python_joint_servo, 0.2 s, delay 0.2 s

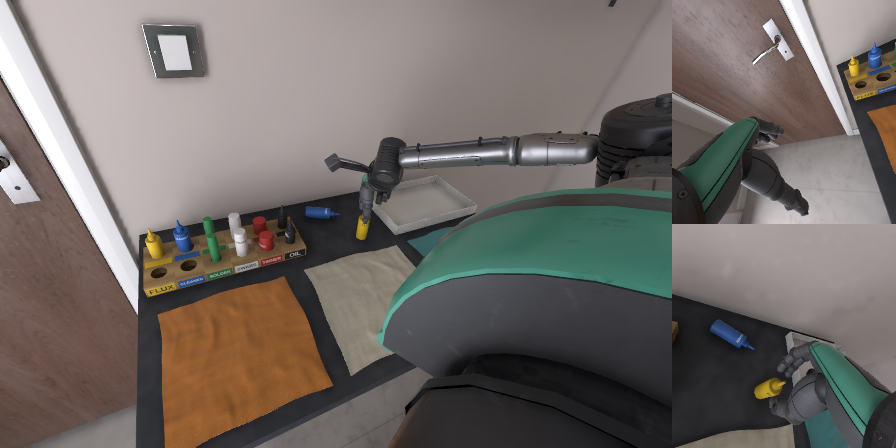R joints 50 102 -67 106 52 -53 81, 399 -593 83, 0 0 -100, 58 -82 0, 38, tips 15 21 124, 24 74 125, 6 74 125, -10 40 66, -21 39 60. L joints 73 39 -65 124 43 -98 71, 461 64 192, 0 0 -100, -100 0 0, 96, tips 15 12 123, 21 -106 124, 4 -106 125, -13 -107 122, -28 -104 102. Torso joints 259. Base. Head -50 35. Camera 103 -68 524, 45 -63 -63, -76 -64 8
right.servo_j([0.870, 1.782, -1.172, 1.844, 0.904, -0.923, 1.415])
right.gripper.move(0.038)
right.move_thumb(0.015, 0.021, 0.124)
right.move_index(0.024, 0.074, 0.125)
right.move_middle(0.006, 0.074, 0.125)
right.move_ring(-0.010, 0.040, 0.066)
right.move_little(-0.021, 0.039, 0.060)
left.servo_j([1.271, 0.675, -1.141, 2.159, 0.752, -1.709, 1.242])
left.gripper.move(0.096)
left.move_thumb(0.015, 0.012, 0.123)
left.move_index(0.021, -0.106, 0.124)
left.move_middle(0.004, -0.106, 0.125)
left.move_ring(-0.013, -0.107, 0.122)
left.move_little(-0.028, -0.104, 0.102)
torso.move(0.259)
base.move(0.000, 0.000, 0.000)
head.move(-0.878, 0.618)

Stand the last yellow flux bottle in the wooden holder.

right.servo_j([0.854, 1.757, -1.192, 1.825, 0.870, -0.900, 1.447])
right.gripper.move(0.039)
right.move_thumb(0.015, 0.020, 0.124)
